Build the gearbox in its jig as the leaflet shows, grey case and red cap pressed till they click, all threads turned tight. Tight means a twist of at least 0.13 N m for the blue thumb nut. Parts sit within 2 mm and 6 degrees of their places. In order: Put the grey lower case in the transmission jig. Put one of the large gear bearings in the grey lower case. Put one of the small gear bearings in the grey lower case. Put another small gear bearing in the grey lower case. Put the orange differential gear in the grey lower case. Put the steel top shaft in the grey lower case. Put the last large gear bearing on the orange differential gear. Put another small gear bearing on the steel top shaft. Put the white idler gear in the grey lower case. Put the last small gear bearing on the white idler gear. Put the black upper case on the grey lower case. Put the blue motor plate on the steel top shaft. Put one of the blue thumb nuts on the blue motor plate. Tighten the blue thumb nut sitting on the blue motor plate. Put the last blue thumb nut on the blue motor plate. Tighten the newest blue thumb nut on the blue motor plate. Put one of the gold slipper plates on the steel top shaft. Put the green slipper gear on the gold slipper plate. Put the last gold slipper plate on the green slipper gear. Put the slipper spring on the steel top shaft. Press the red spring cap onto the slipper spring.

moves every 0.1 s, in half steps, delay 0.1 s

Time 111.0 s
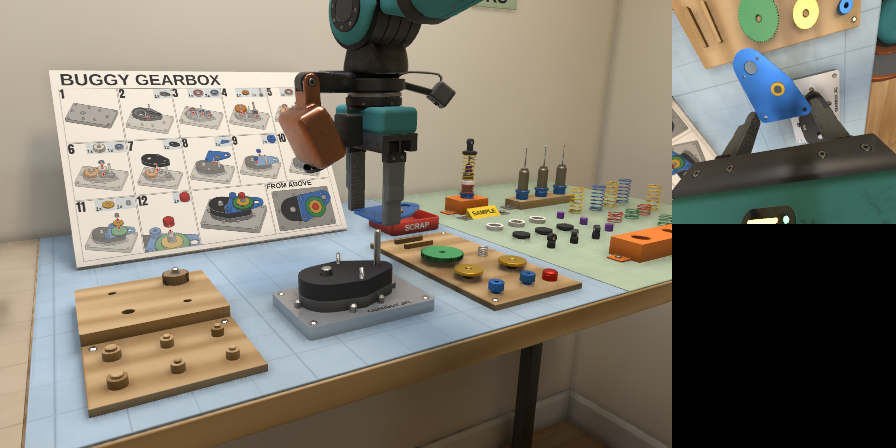C515 R511537404500600501545500411071

R467484414
R479500443
R488512470
R496514489
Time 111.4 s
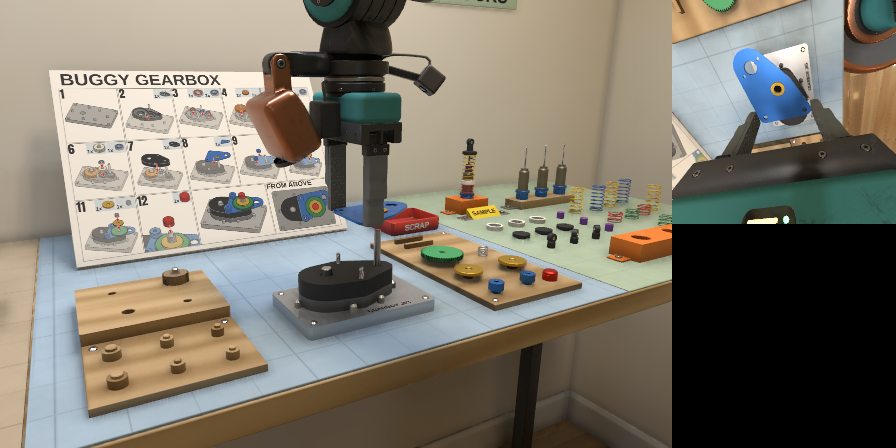C515 R505534390500600500545500411071

hold
hold
hold
hold
